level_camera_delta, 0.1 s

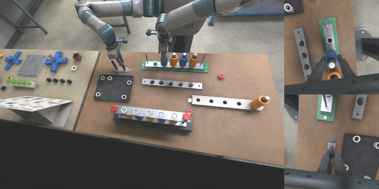R -269 747 572, 0 100 0, -16 0 -99, 17. L 27 737 573, -1 100 1, 15 -1 99, 47. Base. Camera 844, -15 91 39, 99 16 0

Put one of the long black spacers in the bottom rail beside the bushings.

R500501500500500500483 L500500499500500500519 B500500500
